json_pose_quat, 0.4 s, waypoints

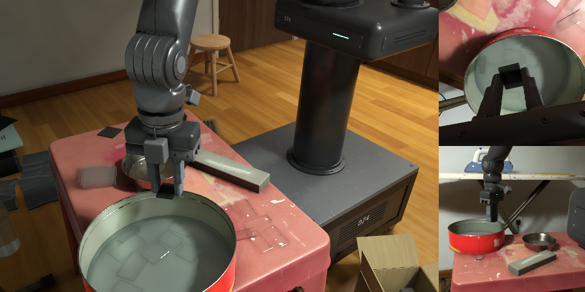R 660 228 629, 1 1 -100, -70 72 0, 29. Camera 878 706 1044, -47 -69 -54, -83 56 0
{"arm": {"position": [0.660, 0.228, 0.629], "rotation": [0.006, -0.377, 0.926, 0.000], "gripper": 0.029}}

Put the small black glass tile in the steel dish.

{"arm": {"position": [0.617, 0.097, 0.605], "rotation": [0.002, -0.529, 0.849, -0.002], "gripper": 0.024}}
